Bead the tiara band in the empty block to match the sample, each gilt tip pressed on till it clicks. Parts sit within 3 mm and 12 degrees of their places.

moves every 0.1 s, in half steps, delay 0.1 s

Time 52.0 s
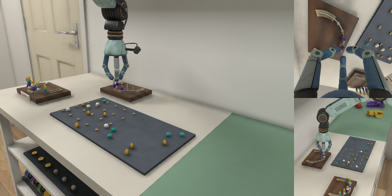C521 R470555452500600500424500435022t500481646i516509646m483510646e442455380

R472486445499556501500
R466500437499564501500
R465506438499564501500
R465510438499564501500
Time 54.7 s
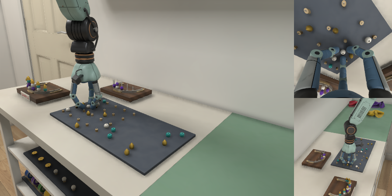C521 R450572417500600500415500553023t500480646i517510646m483510646e436437370

Rt500504500i496498500m504498500
Rt500504500i496498500m504497500
Rt500504500i496498500m504497500
Rt500504500i496498500m504497500
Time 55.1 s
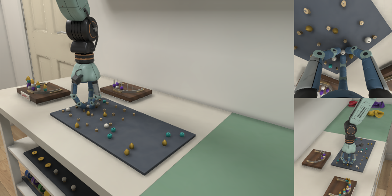C521 R450572417500600500415500553014t500485646i513507646m487508647e436437370

Rt500501499i499499499m501499499
Rt500504498i495497497m505497497
Rt500505497i493496496m507496496
hold
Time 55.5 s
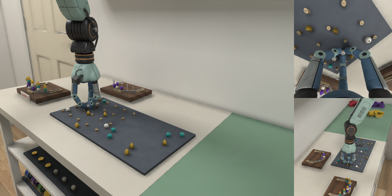C521 R450572417501600500415500553010t500487646i511506646m489506646e436437370

R500502500
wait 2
R500488500
R501474501
R505458515500494500500
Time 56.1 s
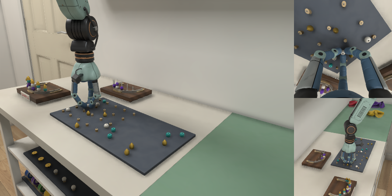C521 R451571417501600500415500553009t500487646i511506646m489506646e436436370

R511452532499488501500
R520452560500480500500
R527456584500470500500
R530466598500464500500
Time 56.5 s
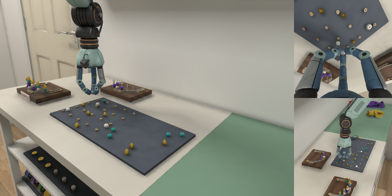C521 R454561427500600500409500542009t500487646i511506646m489506646e435434368

R533474604500464500500
R535480605500464500500
R532488600501464499500
R529496586503468500500
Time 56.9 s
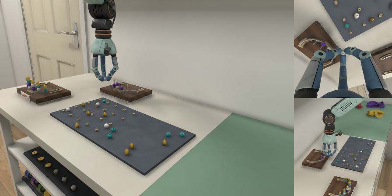C521 R462555452500600499401500513009t500487646i511506646m489506646e438450379

R523502569503476500500
R517510549501484499500
R509514528501490499500
R504510513
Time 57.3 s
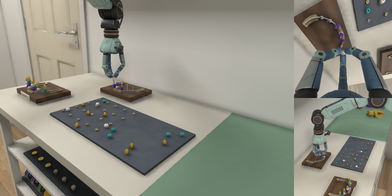C521 R465556462500600499400500499009t500487646i511506646m489506646e439462384

hold
R500500500
hold
hold
R500502500
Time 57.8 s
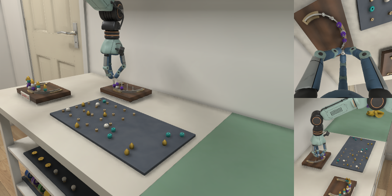C521 R465557463500600500400500498009t500487646i511506646m489506646e439465385

R499506501
R499508501i495496497m505495497
R500510500
R500512500
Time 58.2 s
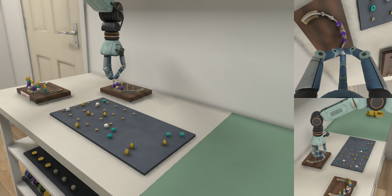C521 R465558463500600500400500498009t500487646i511506646m489506646e439466386

R500512500
R500512500
R500512500
R500512500
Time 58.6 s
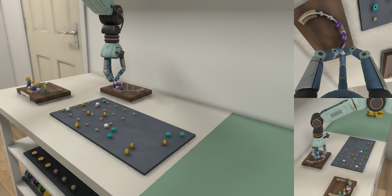C521 R465561463500600500400500498009t500487646i511506646m489506646e439467386

R500510500
R500510500
R500512500
R500512500
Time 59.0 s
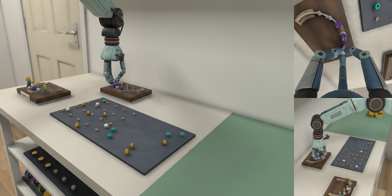C521 R465564463500600500400500498009t500487646i511506646m489506646e439468386

R500510500t500504498i496497498m504498498
R500506500t500501499i499499499m502499499
Rt500499500i501501500m499500500
Rt500497500i503502500m497501500
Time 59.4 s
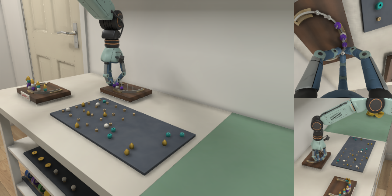C521 R465565463500600500400500498010t500486646i512506646m489506646e439470387

Rt500497500i503502500m497502500
Ri502501500
Ri502501500m498502500
Rt500499500
hold
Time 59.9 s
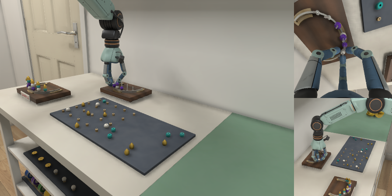C521 R465565463500600500400500498018t500483646i515508646m485508646e439470387

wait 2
R501486499
R500470497t500498500i502501500m498501500
R499456496500502500500
R497448489500506500500
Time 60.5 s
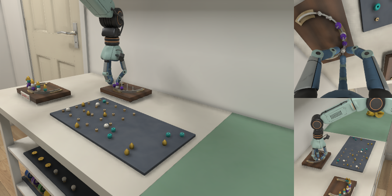C521 R465562463500600500400500498020t500482646i516509646m484509646e439467386

R491460458500518500500
R486478425500532500500
R481494401499542501500
R479506392499548501500
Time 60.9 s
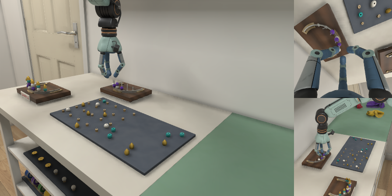C521 R463554455500600501401500512023t500481646i517510646m483510646e438452380

R479518394499548501500
R481524404499544501500
R484530421499536501500
R487534441499526501500
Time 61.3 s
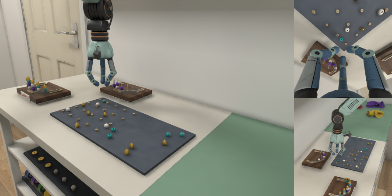C521 R459557432500600501411500545023t500481646i517510646m483510646e437436370

R494532463497516500500
R497528480497508500500
R498516493
R499506499500500500500
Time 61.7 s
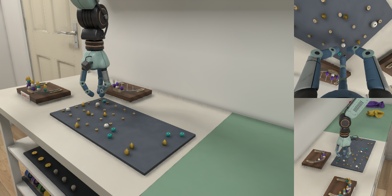C521 R457564423500600500418500557023t500481646i517510646m483510646e438435368

hold
R500500500
R500502500
R500512500
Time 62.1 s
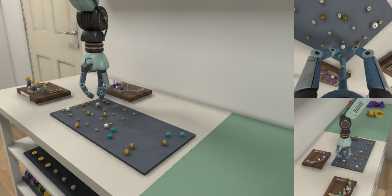C521 R457565423500600500418500557023t500481646i517510646m483510646e438436369

R500522500
R500526500
R500526500
R500522500
